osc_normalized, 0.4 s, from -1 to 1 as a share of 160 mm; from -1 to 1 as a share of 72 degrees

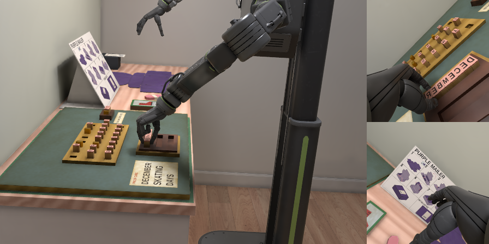R 475 -352 1100, 0 0 -100, 100 0 0, 81, tips 13 -10 103, 18 89 104, 3 90 105, -11 90 102, -24 88 86. L 436 301 852, 0 1 -100, -100 0 0, 8, tips 13 -25 104, 13 -52 105, 6 -38 52, -8 -35 47, -18 -35 43. Base. Camera 359 1654 1343, -2 -95 -30, -100 0 6

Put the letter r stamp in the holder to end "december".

[0.000, 0.000, 0.000, 0.000, 0.000, 0.000, -1.00, 0.000, 0.000, 0.000, 0.000, 0.000, 0.000, 0.000, 0.000, 0.000, 0.000, 0.000, 0.000, 0.000, 0.000, 0.000, 0.000, 0.000, 0.000, 0.000, 0.000, 0.000, 0.75, -0.001, 0.006, 0.001, 0.005, -0.016, 0.002, 0.000, 0.000, 0.000, 0.000, 0.000, 0.000, 0.000, 0.000, 0.000, 0.000, 0.000, 0.000]
